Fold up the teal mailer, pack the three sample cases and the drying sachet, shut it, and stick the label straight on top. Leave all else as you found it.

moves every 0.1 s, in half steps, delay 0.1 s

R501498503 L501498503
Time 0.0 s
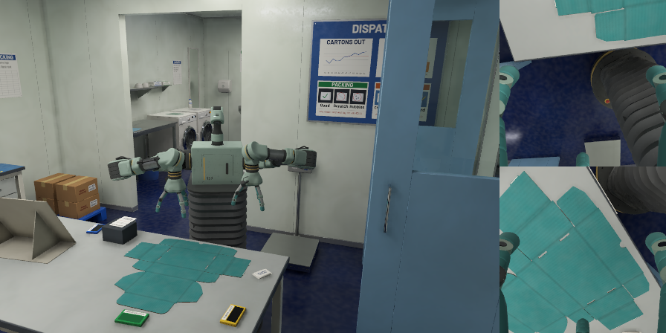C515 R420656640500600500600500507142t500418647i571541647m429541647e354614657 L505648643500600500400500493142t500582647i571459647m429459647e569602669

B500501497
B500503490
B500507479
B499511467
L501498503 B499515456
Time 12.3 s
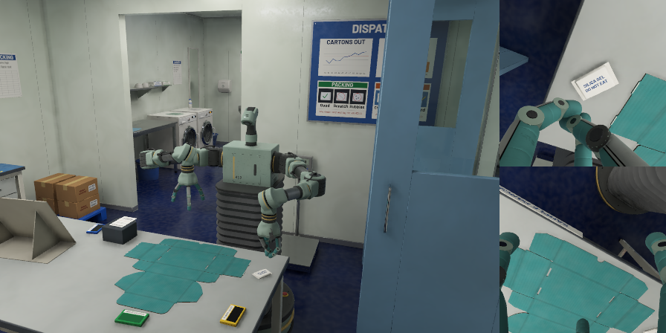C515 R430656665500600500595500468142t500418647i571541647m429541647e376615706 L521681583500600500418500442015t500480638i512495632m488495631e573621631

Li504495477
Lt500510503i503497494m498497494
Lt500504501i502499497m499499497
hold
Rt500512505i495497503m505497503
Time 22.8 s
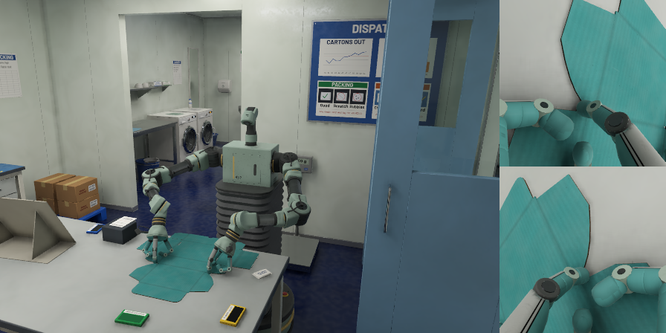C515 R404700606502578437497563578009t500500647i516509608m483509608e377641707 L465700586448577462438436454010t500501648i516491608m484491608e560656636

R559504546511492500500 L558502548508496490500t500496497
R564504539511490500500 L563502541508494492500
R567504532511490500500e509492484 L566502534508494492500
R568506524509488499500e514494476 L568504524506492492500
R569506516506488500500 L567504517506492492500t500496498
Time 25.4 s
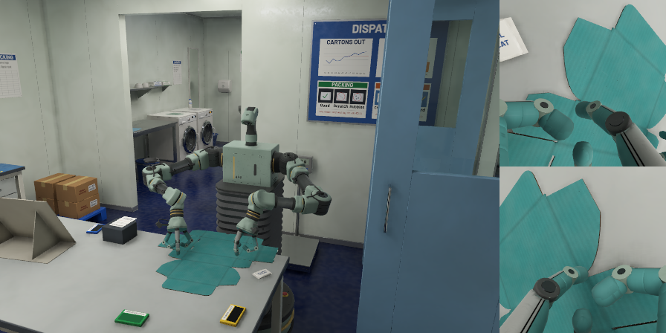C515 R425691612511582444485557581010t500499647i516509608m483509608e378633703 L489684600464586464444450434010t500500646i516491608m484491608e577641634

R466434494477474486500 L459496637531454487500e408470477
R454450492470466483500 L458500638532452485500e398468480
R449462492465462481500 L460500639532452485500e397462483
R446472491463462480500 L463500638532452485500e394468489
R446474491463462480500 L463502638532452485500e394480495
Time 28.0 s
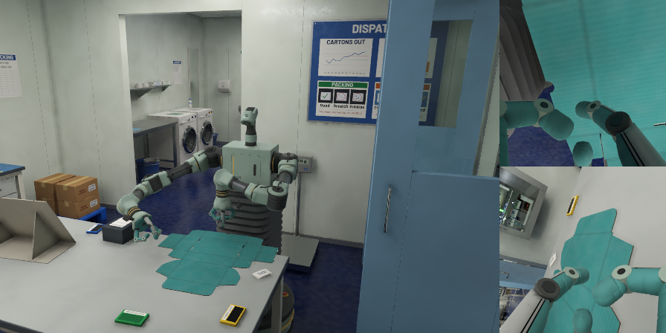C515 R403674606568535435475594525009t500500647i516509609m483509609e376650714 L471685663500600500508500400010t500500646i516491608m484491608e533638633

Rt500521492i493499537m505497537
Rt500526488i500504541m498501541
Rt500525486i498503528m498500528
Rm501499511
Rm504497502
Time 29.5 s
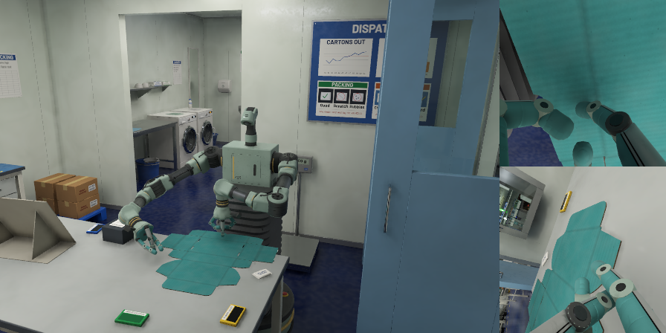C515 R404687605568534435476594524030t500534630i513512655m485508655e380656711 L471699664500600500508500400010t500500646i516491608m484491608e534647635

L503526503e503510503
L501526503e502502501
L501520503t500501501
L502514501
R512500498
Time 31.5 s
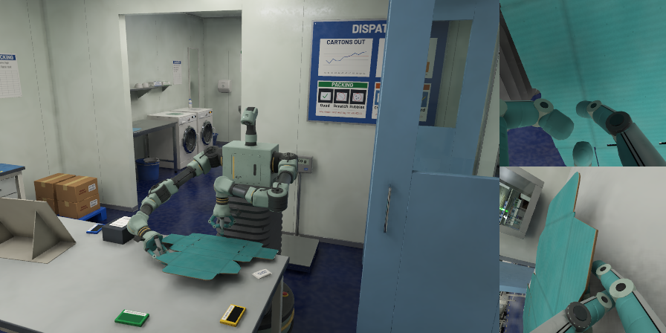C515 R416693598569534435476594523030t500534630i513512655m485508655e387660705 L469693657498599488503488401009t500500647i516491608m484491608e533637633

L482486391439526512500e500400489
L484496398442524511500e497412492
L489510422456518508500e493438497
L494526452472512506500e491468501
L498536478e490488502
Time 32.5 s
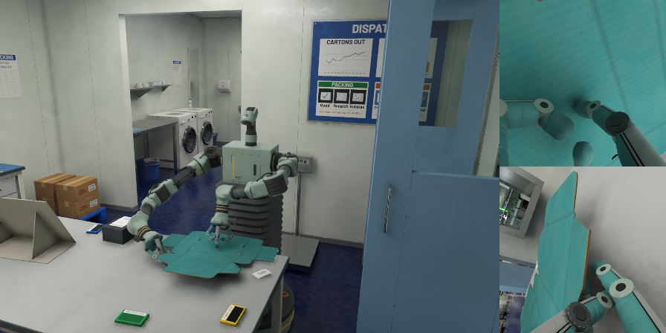C515 R416693598568534435476594523031t500534630i513512655m484510656e387661705 L466699637487588454490453412009t500500647i516491608m484491608e530621632

Rm500496500 L504518502
hold
Rm500495500
Rm500495499
Rm502494499
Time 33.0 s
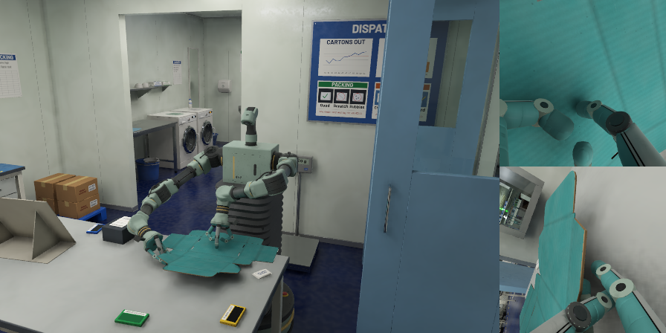C515 R416693598568534435476594523031t500534630i513512655m483510656e387661705 L466699637487588454490453412009t500500647i516491608m484491608e530621633

Rm505492498
Rm500495499
hold
Rm495499500 Lt500499500
hold
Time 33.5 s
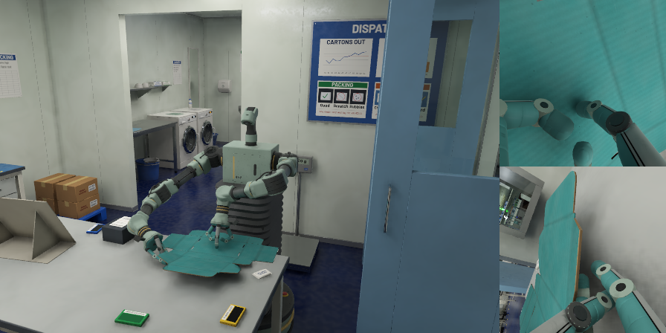C515 R416693598569534435476594523026t500534630i513512655m489505655e387661705 L466699637487588454490453412009t500500646i516491608m484491608e530621633

R506482507502494501500m494501500
R512468513501488503500m493501500
R517452522501480503500m493502500
R520446525503478503500m492502500
R523446527503476503500
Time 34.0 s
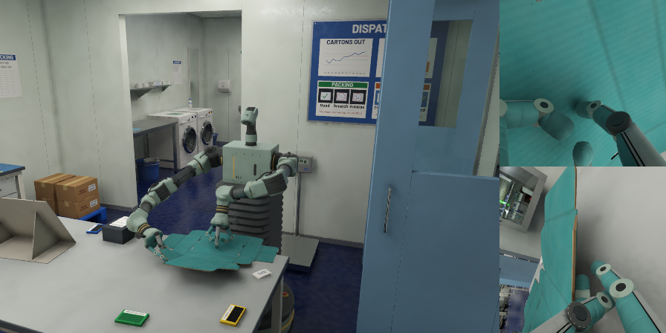C515 R418688600573535441473594521027t500534630i513512655m489507654e385657704 L466699637487588454490453412009t500500646i516491608m484491608e530621633

R524444525503474503500m491501500 Lt500499501
R527444524503474503500m493498499
R528446527503474503500m491499500
R532448528503474503500m492498501
R535450532503474503500m490498502
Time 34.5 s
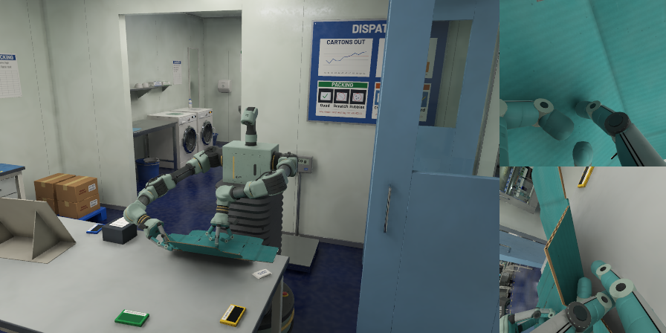C515 R421679605580537453467593518029t500534630i513512655m488510652e383650703 L466699637487588454490453412009t500500647i516491608m484491608e530621632

R536452534503474503500m491496503
R539454538503474503500m491495503
R540458540503474503500m492494502
R541462543503476503500m493494501 Lt500500501
R542466545503476503500m494494501
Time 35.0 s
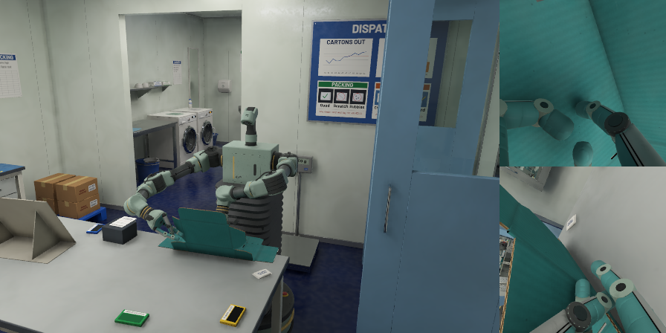C515 R428670613586541469462591513032t500534630i513512655m482508655e382645702 L466699637487588454490453412010t500500647i516491608m484491608e530621633

R543470548503476503500
R544480551502476505500 Lt500501500
R544490551502476505500m498498501
R541504552502476505500
R540512551502476505500m500499500
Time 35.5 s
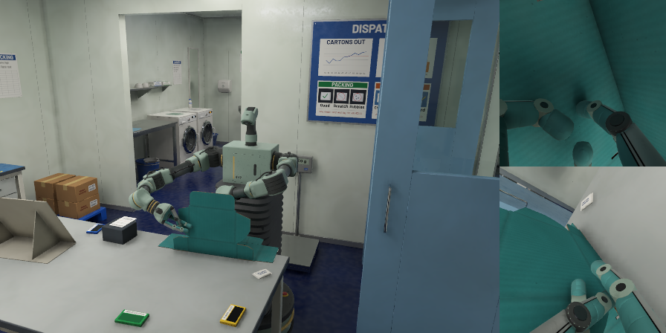C515 R435667622588543481458590508032t500534630i513512655m480505656e380642703 L466699637487588454490453412009t500500646i516491608m484491608e530621633

R538518550501480507500
R535522547502484510500m501500500 Lt500499501
R529518536502488510500m498502501
Rm498503501
Rm498504501
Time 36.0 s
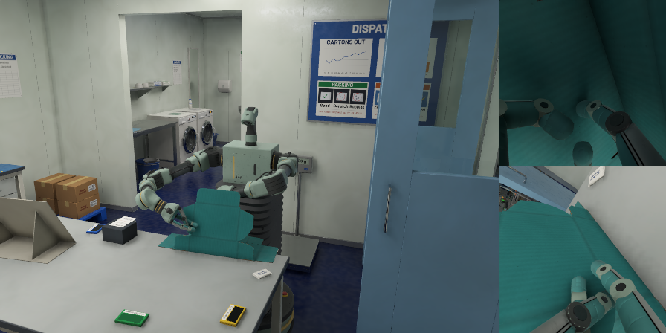C515 R441671630587548491452588505029t500534630i513512655m484504655e379643705 L466699637487588454490453412009t500500647i516491608m484491608e530621633

R503502503499500502500m498505501
R494494489499504497500m498506501
R482484471499510491500m497506501
R468474452498516488500m497505501
R459472442498522488500m495505501
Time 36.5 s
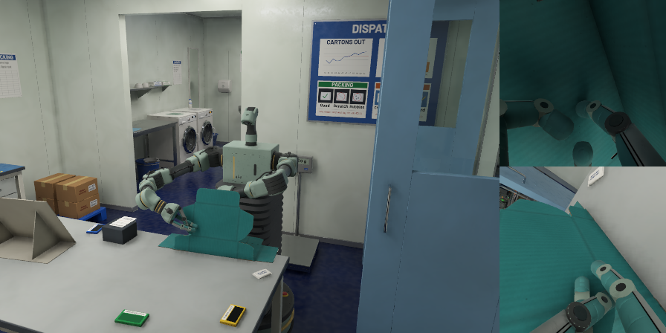C515 R439670627588546488455589506030t500534630i513512655m486509656e380643704 L466699637487588454490453412009t500500647i516491608m484491608e530621633

R454482438498526490500
R450496438499530493500m495502500
R452514439498532495500
R453526442498532495500m499499499
R456538443498532495500m498499500
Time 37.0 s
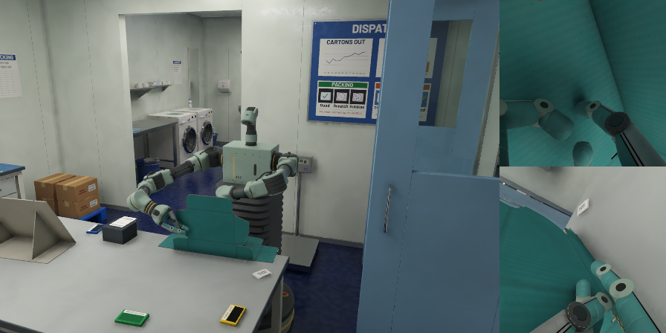C515 R430669615587541472461591513033t500534630i513512655m482511656e382644702 L466699637487588454490453412009t500500647i516491608m484491608e530621633

R459544446498532495500m501498500
R462550452496532494500m501498500
R466554458496532494500
R476544469497526497500m500499500
R486528481m502498500
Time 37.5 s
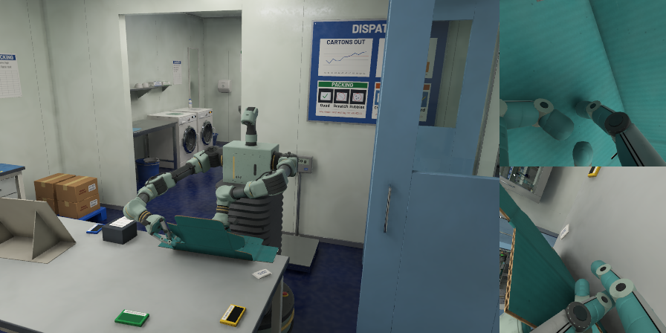C515 R422678606581537455468593518031t500534630i513512655m483509656e384651702 L466699637487588454490453412009t500500647i516491608m484491608e530621633

Rm502499500
hold
hold
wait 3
R501498498 Lt500501500
hold
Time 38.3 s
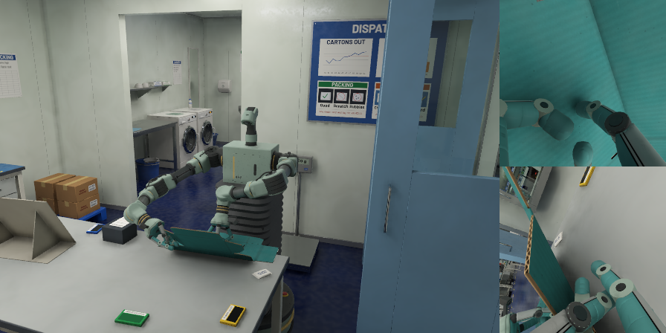C515 R421680604579537452468593519030t500534630i513512655m485508656e384652702 L466699637487588454490453412009t500500647i516491608m484491608e530621633

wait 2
Lt500499500
hold
Lt500499501
hold
L503500503t500499501
L503480503
L510460502505502498500
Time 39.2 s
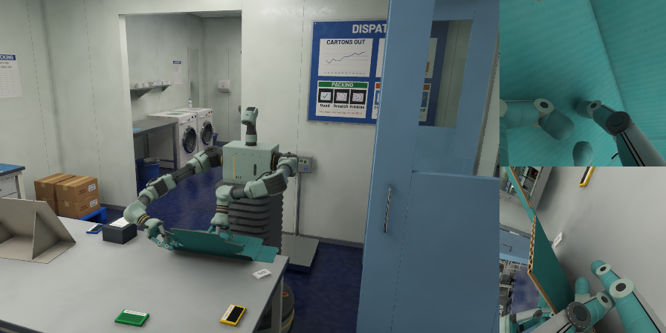C515 R421680604579537452468593519030t500534630i513512655m485508656e384652702 L466699637487588455490453412010t500500647i516491608m484491608e530621633

L522442500506506496500
R505496504500500500500 L554438496513518490500
L588448491521532485500
L618458482528542479500
L633466477533550477500
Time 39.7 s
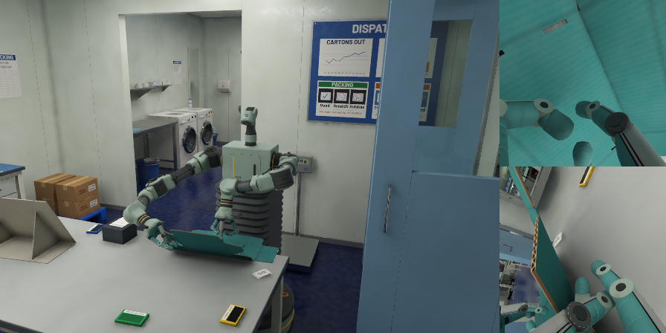C515 R421680604580537452469593519030t500534630i513512655m485508656e384652702 L476690636488593464476462411010t500500647i516491608m484491608e544613630

L640466475536552476500
Rm500499500 L639466477537554474500
L638466479537554474500
L632468479534552475500
L615472483530544480500
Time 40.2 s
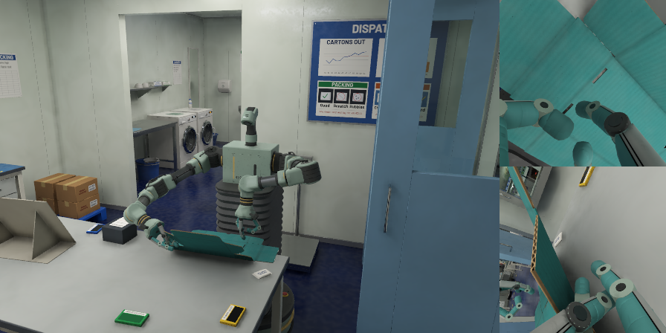C515 R421680604580537452469593519030t500534630i513512655m485508656e384652702 L502684632496599489442489419010t500500647i516491608m484491608e571606632

L593478484524536484500
L562484491517524490500
L536492497509514493500
hold
L506498502
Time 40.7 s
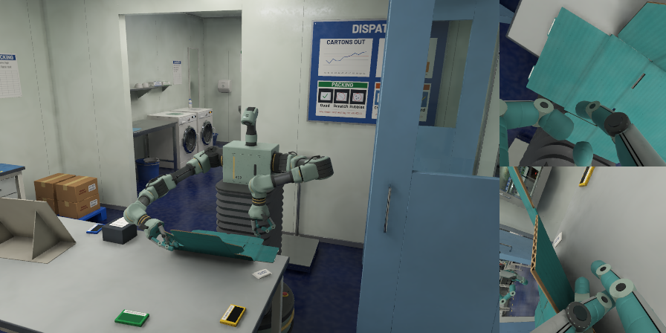C515 R421680604580537452469593519030t500534630i513512655m485508656e384652702 L514682631503600501429502429010t500500647i516491608m484491608e580603635

hold
Rm499500499
Lt500501500
R501496503 Lt500509503i502499508m498499508
Rm499500501 Lt500533508i513492527m486492527
Rm501500501 Lt500554507i536479538m464479538
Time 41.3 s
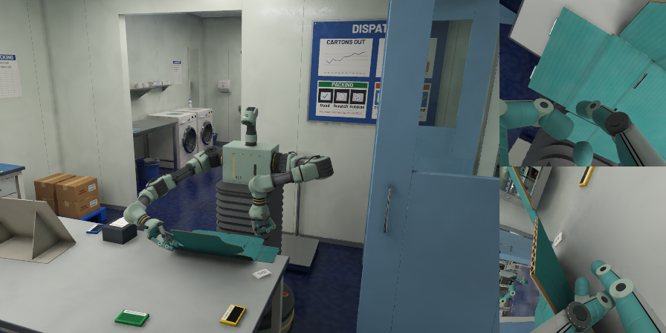C515 R421680604580537452469593519030t500534630i513512655m485508655e384652702 L514682631503600501429503429013t500504649i517490612m483490612e580603635

Rm501500500 Lt500569497i550471529m450471529
Li539477513m461477513
Lt500531491i521488501m479488501
Lt500512496i510494499m491494499
Li505497499m495497499
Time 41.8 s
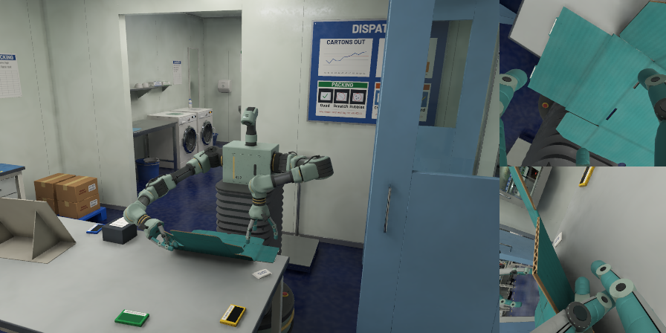C515 R421680604580537452469593519029t500534630i513512655m486508655e384652702 L514682631503600501429503429140t500579647i567461647m433462647e580603635

hold
L502498501t500497500i498501500m502501500
L511506494t500488500i491505500m509506500e502500501
L524518484t500492502i492504503m507504503
L540532471t500500499i500500499m500500499
L552544463499500497500t500500499i498502499m502501499
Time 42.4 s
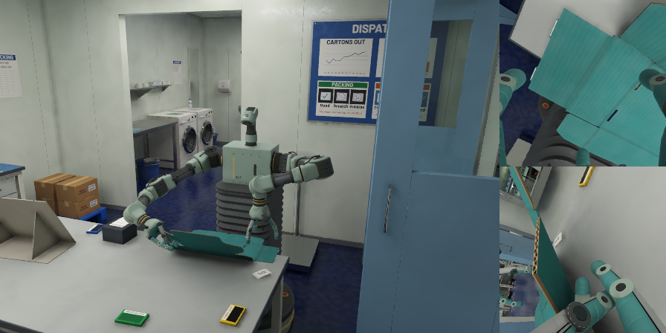C515 R421680604580537452469593519030t500534630i513512655m485508655e384652702 L516683629503600501429503429131t500573648i564463648m436463648e582603635

L552546463i499501499m501500499
L548542468t500496499i497502499m503501499
L533526477t500496501i498501501m502501501
L521514487t500486502i482510502m518511502
Lt500498500i499500500m500501500
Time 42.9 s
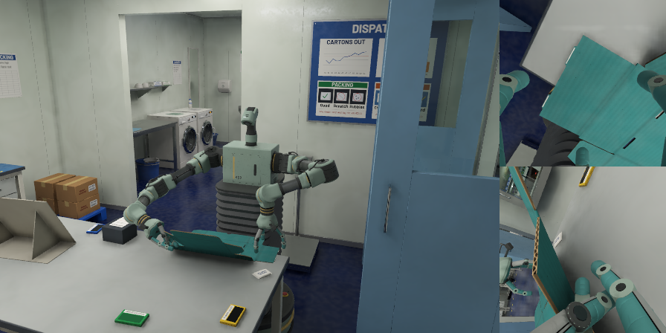C515 R421680604580537452468593519030t500534630i513512655m485508655e384652702 L524691623504600501429503429126t500571647i561465647m439464647e587608636

Lt500492501i487507501m512507501
Lt500506499i508496498m493496498
L501498503m495497498
hold
hold
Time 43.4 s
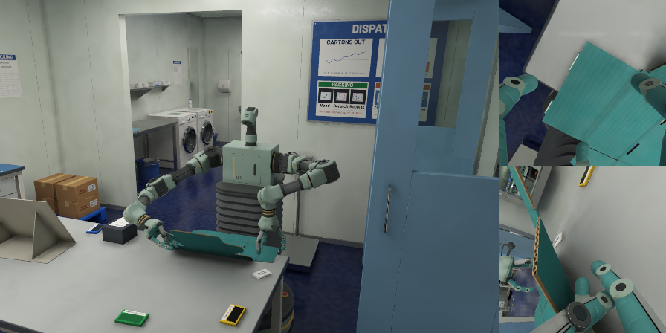C515 R421680604580537452469593519030t500534630i513512655m485508655e384652702 L525692622504600500429503429120t500569647i558467647m442467647e587608636

hold
L498498504
hold
hold
hold
hold
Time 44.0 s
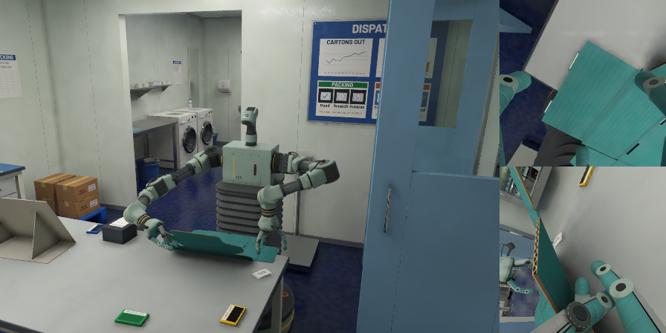C515 R421680604580537452469593519030t500534630i513512655m485508655e384652702 L525692623504600500429503429124t500570647i561465647m440465646e587608636

L504508500
L510520498499502502500
L513532495
L513536495
L510534498500502500500
L506530500
